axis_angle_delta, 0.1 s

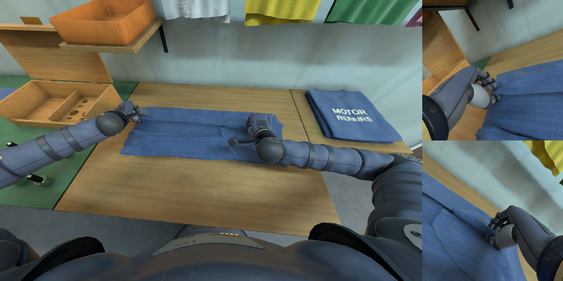R 507 -189 836, 48 -7 -88, 87 -12 48, 18, tips 15 30 125, 21 63 125, 4 63 126, -13 63 122, -28 66 109. L 600 300 831, 39 -6 -92, -88 -31 -36, 17, tips 15 -31 125, 21 -63 125, 4 -63 126, -12 -63 122, -28 -64 110. Base. Head -3 54. Camera 123 -4 1292, 58 -3 -81, -5 -100 0

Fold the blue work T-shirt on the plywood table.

right position: -0.1 0.0 0.1; rotation: 0.25 0.97 0.00 2.5; gripper: 2.5; thumb: 0.0 -0.3 0.0; index: 0.0 0.3 0.0; middle: 0.0 0.3 0.0; ring: 0.0 0.4 0.0; little: 0.0 0.3 0.0
left position: -0.1 0.0 0.0; rotation: 0.15 0.99 -0.01 4.8; gripper: 2.5; thumb: 0.0 0.3 0.0; index: 0.0 -0.3 0.0; middle: 0.0 -0.4 0.0; ring: 0.0 -0.3 0.0; little: 0.0 -0.5 0.0
base: 0.0 0.0 0.0
head: 0.1 0.0
